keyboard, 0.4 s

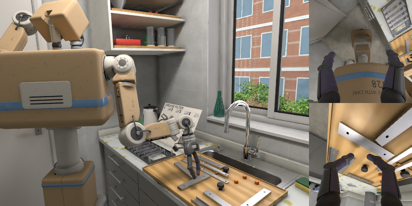R 168 481 862, 16 95 -26, 50 15 85, 32, tips 0 -24 146, 0 24 146. L -428 48 1180, 0 100 0, 100 0 0, 126, tips 0 75 146, 0 -74 147. Base. Camera 552, -1 17 99, 100 4 0

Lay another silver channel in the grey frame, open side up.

R> d18 f1 s94 i2 e13 l3
